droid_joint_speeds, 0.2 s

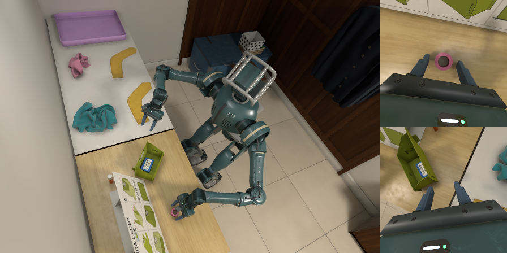R joints 82 44 -64 107 -106 86 32, 528 -146 189, 45 23 -86, 45 -89 0, 50. L joints 62 55 -63 91 -114 69 21, 579 316 24, 43 -9 -90, -21 -98 0, 66. Torso joints 285. Base. Camera 866 494 1300, -42 -39 -82, -84 52 18

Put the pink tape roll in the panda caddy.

[0.00, 0.00, 0.00, 0.00, 0.00, 0.00, 0.00, 0.54, 0.00, -0.02, 0.00, -0.04, 0.00, -0.01, -0.02, 0.40, 0.000, 0.000, 0.000, 0.00]
